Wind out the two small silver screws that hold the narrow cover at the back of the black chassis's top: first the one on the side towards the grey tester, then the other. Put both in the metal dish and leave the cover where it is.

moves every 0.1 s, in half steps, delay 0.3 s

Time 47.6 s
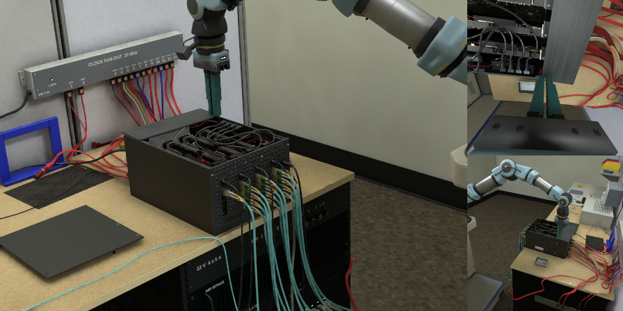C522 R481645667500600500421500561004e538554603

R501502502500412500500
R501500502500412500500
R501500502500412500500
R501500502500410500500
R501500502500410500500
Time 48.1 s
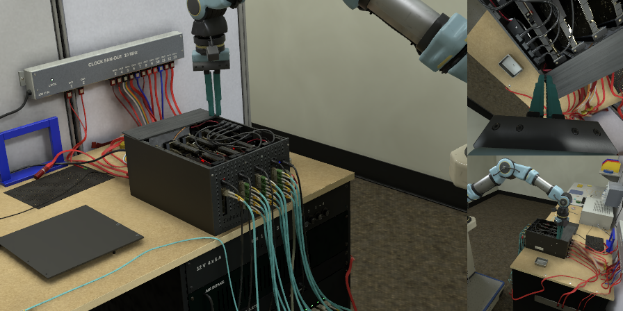C522 R481645667500600500402500482004e542552608

R501500502500412500500
R501502502500412500500
R501500502501410502500
R501500502501412502500
R501500502500412500500
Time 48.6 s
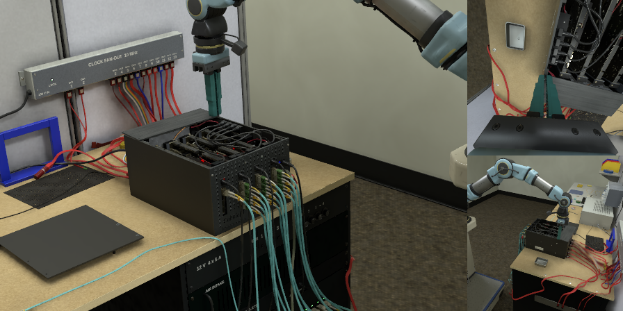C522 R481645667500600500455500411004e546550613

R501500502500410500500
R501500502500410500500
R501500502500412500500
R501500502500412500500
R501500502500412500500
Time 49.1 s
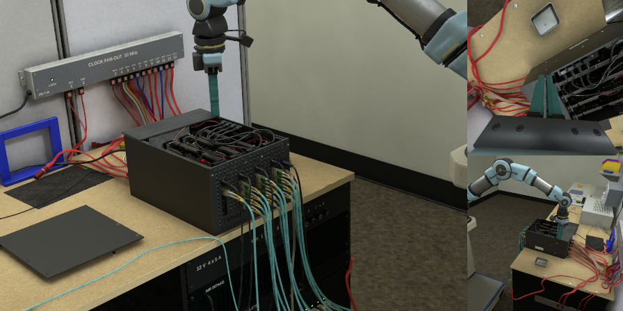C522 R481645667500600500528500404004e550550618

R501500502500412500500
R501500502500410500500
R501500502501410502500
R501500502501412502500
R501498502500412500500
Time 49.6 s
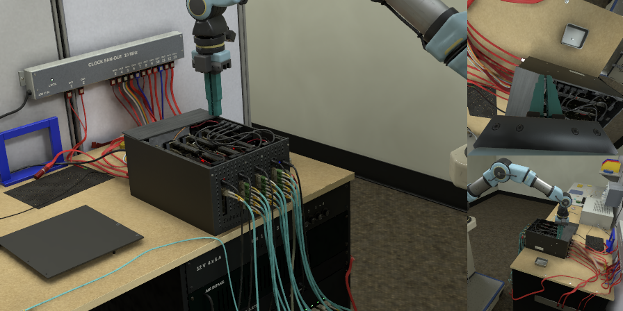C522 R481645667500600500593499464004e554550624

R501498502500412500500
R503500500500412500500
R503500500501438502500
R503500500500472500500
hold
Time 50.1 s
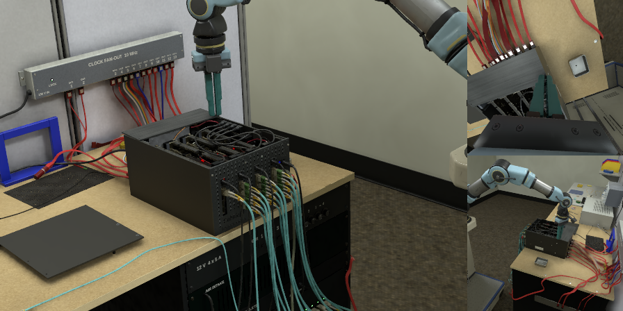C522 R481645667500600500593500537004e557552629

hold
R502496499502552499510
R502494499502602499500
R500494500500620500500
R500498500500620500500
